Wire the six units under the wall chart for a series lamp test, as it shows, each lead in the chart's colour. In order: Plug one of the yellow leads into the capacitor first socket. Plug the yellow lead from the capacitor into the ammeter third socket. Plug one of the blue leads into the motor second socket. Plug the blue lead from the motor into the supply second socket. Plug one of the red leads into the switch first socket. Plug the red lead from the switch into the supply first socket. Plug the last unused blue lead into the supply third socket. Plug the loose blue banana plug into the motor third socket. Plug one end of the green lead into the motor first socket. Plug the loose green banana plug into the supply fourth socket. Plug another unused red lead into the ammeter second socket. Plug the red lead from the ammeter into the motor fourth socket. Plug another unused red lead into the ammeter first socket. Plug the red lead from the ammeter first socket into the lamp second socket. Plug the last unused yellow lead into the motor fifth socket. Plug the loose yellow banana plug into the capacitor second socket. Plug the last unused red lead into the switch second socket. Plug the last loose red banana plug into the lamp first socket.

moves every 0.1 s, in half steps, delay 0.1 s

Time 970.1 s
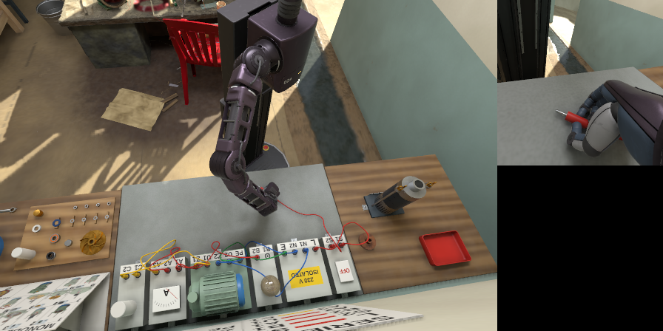C563 R525757349472593525568500574002t515526590i516544591m506536557r492534552l483534546e488663333

Rt501514491i504482485r500500498l500500498
R500496502t502517490i505480483m500500497r500500498
R500492502t502519487i505479480r500500498l500500498
R500482502498500498500t501515491i504482484m500500498r499500498
R502470500498500494500t501510494i504485488m500501498r499501498l500500498
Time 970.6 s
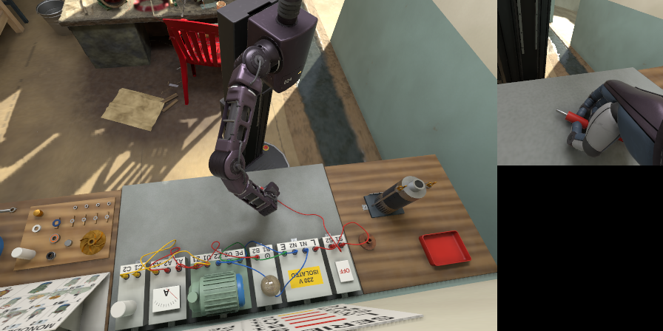C563 R525755349473593525568500574002t515526590i516544591m506536554r492534549l482534544e487662333

R500456496495502486500t500506496i503487491l500501499
R498446492491504474500
R493442484482506461500t500508495i503486490m500501500r500501499
R493446474478508449500l500501500
R492450460474512445500t501511493i504484487r500501500
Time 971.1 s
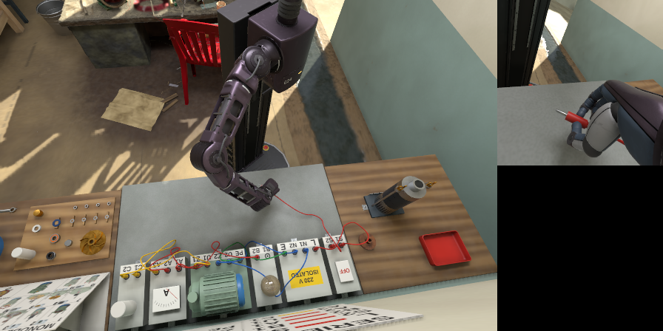C563 R525742345500599515569489572003t515526590i516544592m506538552r491535547l482535543e471652336

R494452446472518445500t501514492i504482485r500501500
R493456430468522449500t502517490i505480482
R494460420464526454500t502519488i506479480
R496464412462530458500t502521486i506477477
R498466406460532462500
